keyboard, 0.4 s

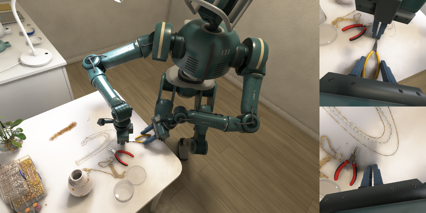R -71 770 467, 0 100 1, -20 -1 98, 6. L 29 767 492, -69 71 -16, -22 0 97, 45. Camera 784, 10 74 67, 99 -13 0

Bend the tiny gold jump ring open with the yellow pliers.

R> f2 w2 x2 L> x14
